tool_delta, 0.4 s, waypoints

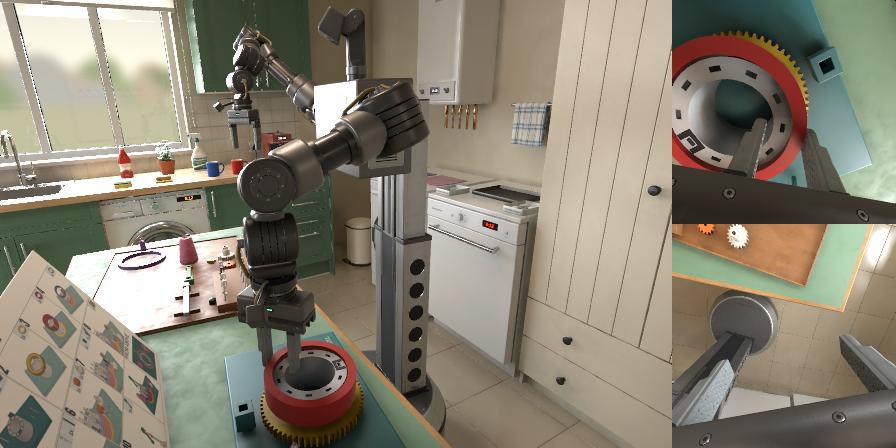R -317 137 1356, 0 100 0, -79 0 61, 110. L -105 394 521, -1 100 0, -94 -1 35, 37. Base. Camera 482, -1 31 95, 100 4 0

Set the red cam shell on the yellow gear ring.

R500499500 L500495521501500500499 B500500500
